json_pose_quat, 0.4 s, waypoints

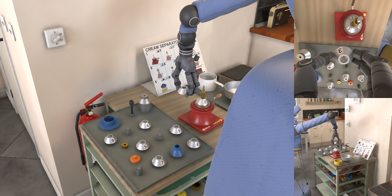R 717 -81 206, 1 0 -100, -98 -20 -1, 53, tips 0 -38 177, 15 37 178, -15 38 178. Base. Camera -289 521 849, 80 -33 -51, -39 -92 -3
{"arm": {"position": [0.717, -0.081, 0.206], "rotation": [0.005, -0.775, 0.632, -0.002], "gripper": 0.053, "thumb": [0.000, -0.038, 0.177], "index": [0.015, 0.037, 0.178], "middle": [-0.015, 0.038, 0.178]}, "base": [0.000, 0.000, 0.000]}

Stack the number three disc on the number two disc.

{"arm": {"position": [0.705, -0.182, 0.235], "rotation": [0.000, -0.775, 0.632, -0.002], "gripper": 0.039, "thumb": [0.000, -0.033, 0.176], "index": [0.015, 0.033, 0.177], "middle": [-0.015, 0.034, 0.177]}}
